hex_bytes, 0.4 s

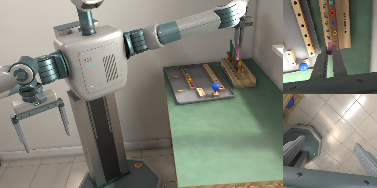R -382 545 751, 0 100 0, -85 0 -53, 128. L 502 591 1556, -1 100 0, 100 1 0, 12. Base. Camera 833, -6 48 88, 99 12 0

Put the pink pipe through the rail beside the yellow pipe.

8008008008008008000007BC89793C7EF80D819FFF800800800
